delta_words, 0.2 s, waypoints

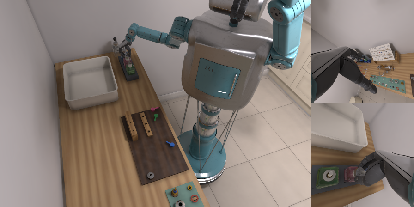R -209 1004 1362, 18 98 -7, -92 19 35, 27, tips 15 25 124, 24 67 125, 7 68 125. L 215 266 556, -9 98 -16, 46 18 87, 96, tips 15 12 123, 21 -106 124, 4 -106 125. Base. Camera 1133, 0 75 66, 100 0 0

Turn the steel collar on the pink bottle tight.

R right 1 down 1 away 1 cw 28 close 15t501513497i499494499m499493498 L right 0 tipaway 0
